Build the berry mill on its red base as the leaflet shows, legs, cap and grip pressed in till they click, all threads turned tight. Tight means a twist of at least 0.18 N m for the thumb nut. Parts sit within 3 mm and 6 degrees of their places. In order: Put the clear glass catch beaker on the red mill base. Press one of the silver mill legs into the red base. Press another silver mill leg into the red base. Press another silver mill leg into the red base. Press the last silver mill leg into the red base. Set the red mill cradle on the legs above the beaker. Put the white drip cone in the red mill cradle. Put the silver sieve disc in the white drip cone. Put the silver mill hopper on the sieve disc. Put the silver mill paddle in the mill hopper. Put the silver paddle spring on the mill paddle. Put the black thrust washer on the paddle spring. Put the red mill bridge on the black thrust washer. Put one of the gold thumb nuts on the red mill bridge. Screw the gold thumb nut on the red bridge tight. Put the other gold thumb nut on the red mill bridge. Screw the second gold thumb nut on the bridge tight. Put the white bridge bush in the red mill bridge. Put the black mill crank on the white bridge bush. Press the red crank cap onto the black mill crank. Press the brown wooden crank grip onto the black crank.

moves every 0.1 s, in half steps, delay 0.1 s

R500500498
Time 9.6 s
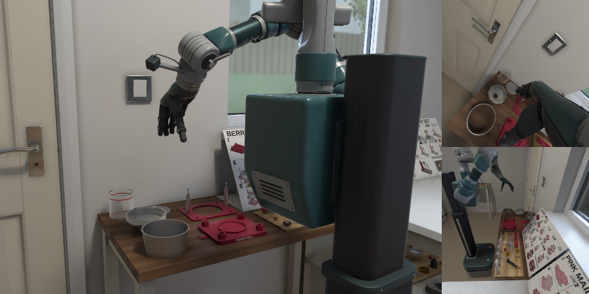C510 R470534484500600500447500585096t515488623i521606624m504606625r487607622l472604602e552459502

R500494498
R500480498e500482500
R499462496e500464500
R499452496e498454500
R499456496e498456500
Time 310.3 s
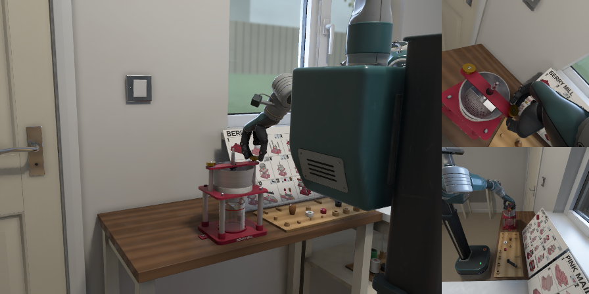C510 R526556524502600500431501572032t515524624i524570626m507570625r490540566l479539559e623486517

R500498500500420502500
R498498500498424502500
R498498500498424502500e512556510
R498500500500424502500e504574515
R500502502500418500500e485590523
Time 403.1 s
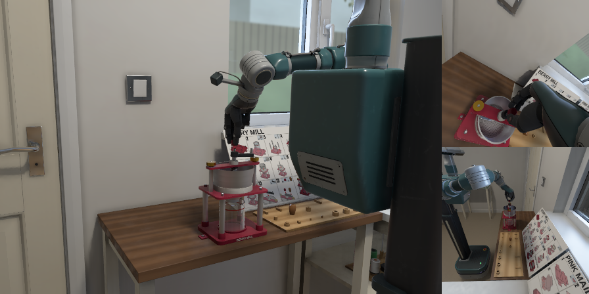C510 R510542516500600501468500595012t516532625i524557626m506560625r490543556l478542551e596485520

hold
R500506498497500509500
R502512498496500515500
hold
R502504498499500504500
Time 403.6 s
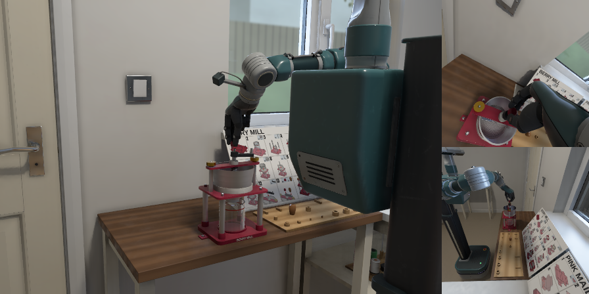C510 R510543516495600499468499595012t515532625i524557626m506560625r490543556l478542551e599487521

R497504496
R497508496
R497508496
R499508496
hold
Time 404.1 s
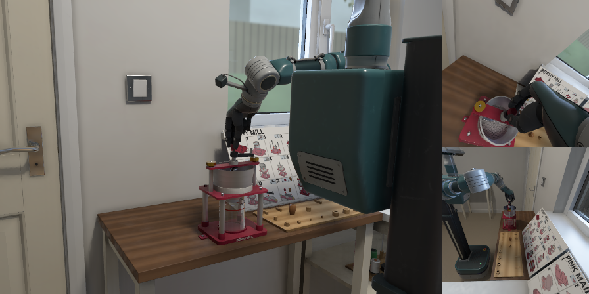C510 R510545516493600498468499595012t515532625i524557626m506560625r490543556l478542551e599488521

R500502498
hold
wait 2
R499502496t502520493i498488495m499492497
R499508496t502523492i497486495m499491497
R499512496
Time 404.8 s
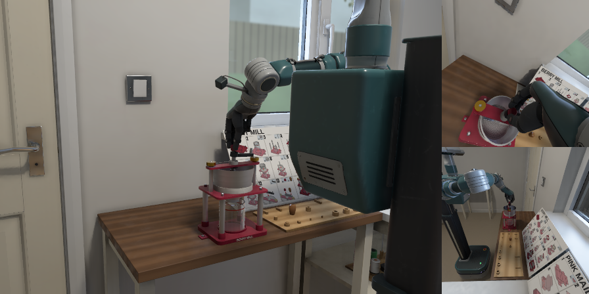C510 R510546516493600498468499595011t515532624i524557626m506560625r490543556l478542551e599489521

R500512498i497488495m500491496
R500514498t503522492
R500518498
R500518498
R500518498
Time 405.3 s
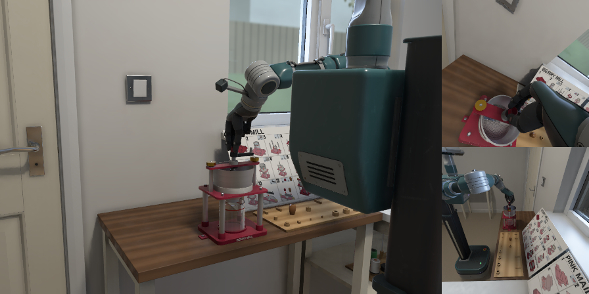C510 R510548516493600499468499595010t515533624i525555626m506560625r490543556l478542551e599490522

hold
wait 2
R500510498
R502502498
R500496498
R502492498e504490497
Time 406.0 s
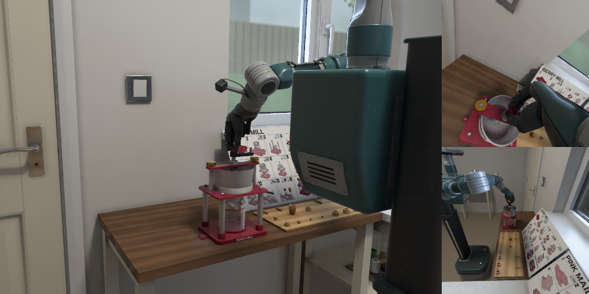C510 R510548516493600499467499595010t515533624i525555625m506560625r490543556l478542551e599490522

hold
R499494496
hold
hold
hold
